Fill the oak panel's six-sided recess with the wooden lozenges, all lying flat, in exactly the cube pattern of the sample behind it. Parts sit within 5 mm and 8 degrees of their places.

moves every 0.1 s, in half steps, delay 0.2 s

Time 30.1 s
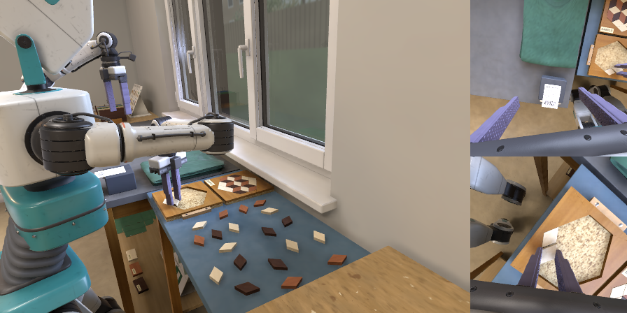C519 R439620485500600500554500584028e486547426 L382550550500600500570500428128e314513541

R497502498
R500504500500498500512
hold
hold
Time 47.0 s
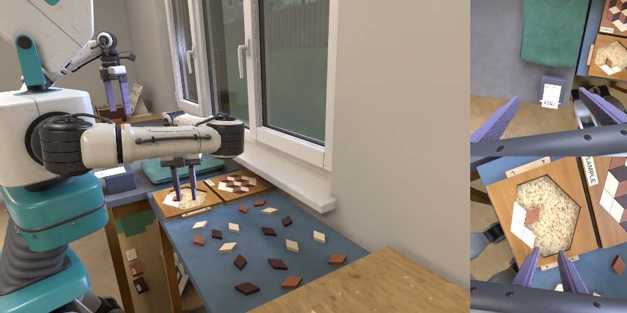C519 R454615477500600501600499502040e493546413 L382550550500600500570500428128e314514541

R557504411498494499500
R558506414497494501500e510486393
R555512419499494502500
R550518427500496500500
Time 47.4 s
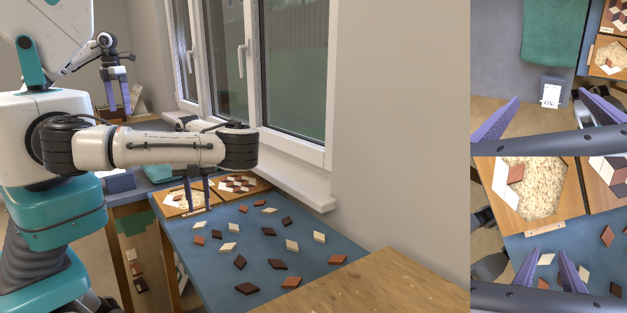C519 R467616458501600501600499507040e499545389 L382550550500600500570500428128e314514541

R537518443498496499500
R525514464
R511508483
R503502495
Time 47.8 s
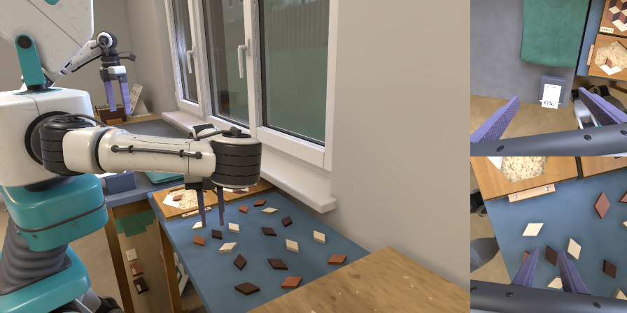C519 R477619442500600501599500510040e498543369 L382550550500600500570500428128e314514541

hold
hold
R502512501
R502524501500498500500
R499522502
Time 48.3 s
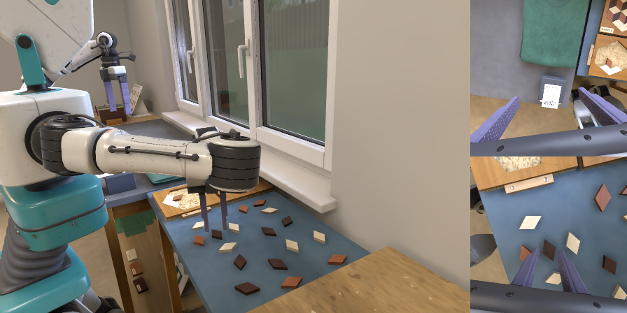C519 R479620439500600500599500511040e497544367 L382550550500600500570500428128e314513541

R499514502
R500508500
hold
hold
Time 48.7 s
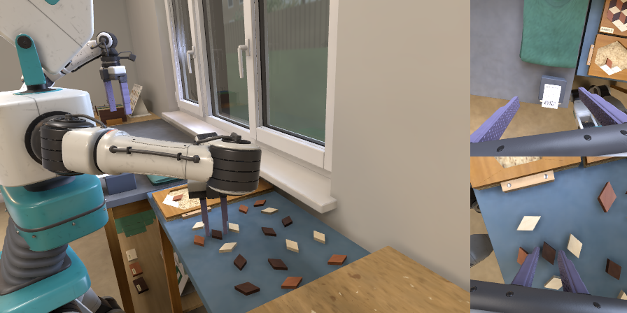C519 R479624440500600500599500512040e497545368 L382550550500600500570500428128e314513541

R500500500500500500460
hold
hold
hold
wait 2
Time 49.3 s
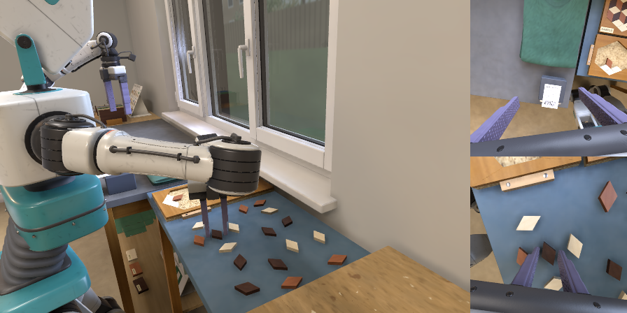C519 R479625440500600500599500512036e497545368 L382550550500600500570500428128e314513541

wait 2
R498482503500496500500
R494464510500490500500
R481458526500480500500
R468462544500472500500
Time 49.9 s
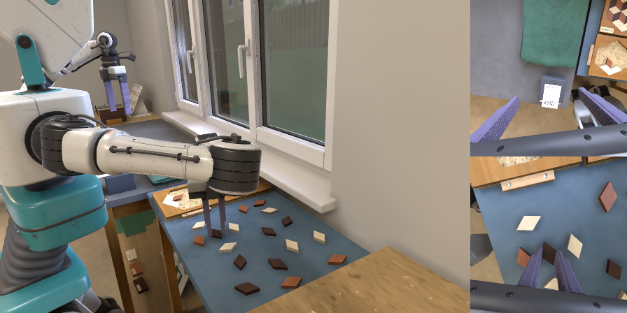C519 R479623440500600500599500513028e497545368 L382550550500600500570500428128e314513541

R458478561500468500500
R452492574500468500500e504498596
R449500579500468500500e498496602
R447500578500468500500e491500598
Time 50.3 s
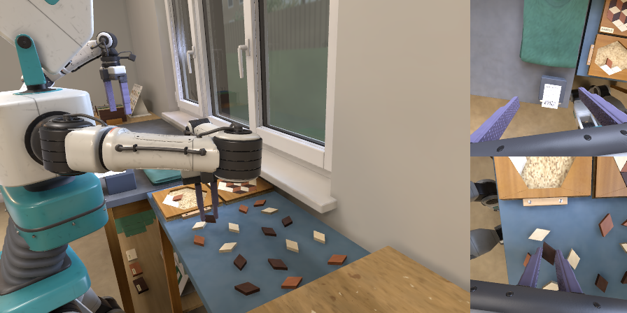C519 R472616449500600500595500532028e499543379 L382550550500600500570500428128e314513541

R447500578502468501500
R447500578502468501500
R448500576502468501500
R448500576503468499500
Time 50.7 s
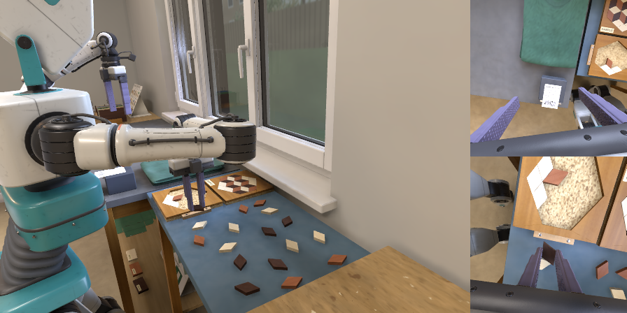C519 R461616467500600499584500554028e497543401 L382550550500600500570500428128e314514541

R451504571503468499500
R459506562502468501500
R469508547502472501500
R478508531502480501500
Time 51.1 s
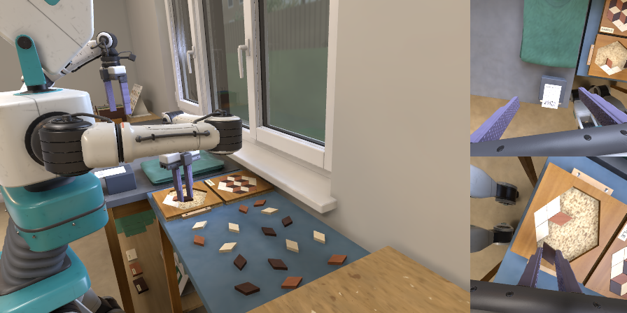C519 R449616483500600500568500574028e490544420 L382550550500600500570500428128e314514541

R488506519501488498500
R495504509501494498500
hold
R500500500
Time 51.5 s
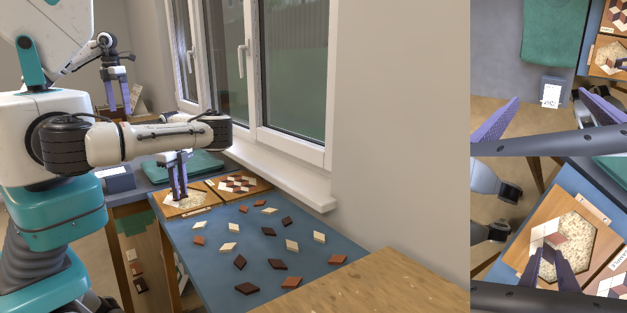C519 R444618491500600500555500584028e485545428 L382550550500600500570500428128e314514541

hold
hold
R500508500
R500516500
R500516500
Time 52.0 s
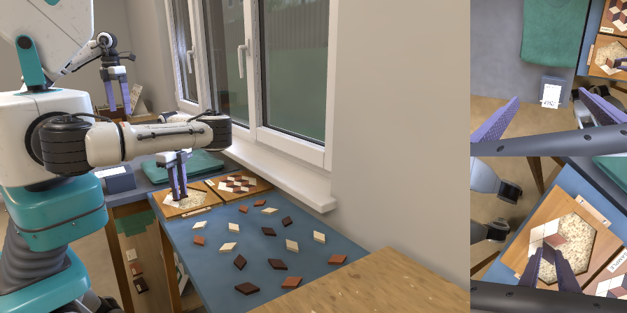C519 R444618491500600500554500584028e485545428 L382550550500600500570500428128e314514541

R500510500
R493504500
R487502499
R494502499
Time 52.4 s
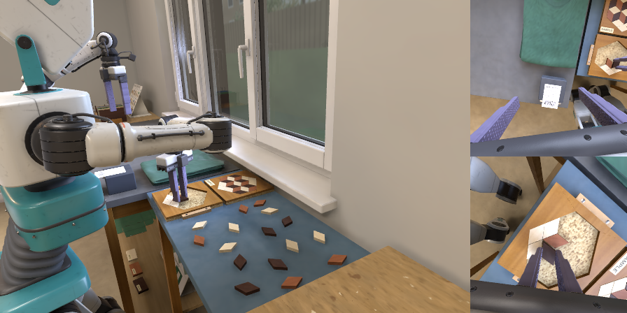C519 R444621491500600500554500584028e485547428 L382550550500600500570500428128e314514541

R503504499499500502512
R506504499499500502500
hold
hold
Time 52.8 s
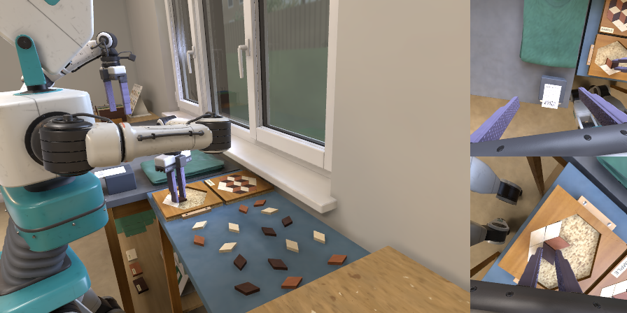C519 R443621491500600500554500584028e484547429 L382550550500600500570500428128e314514541

hold
hold
hold
hold
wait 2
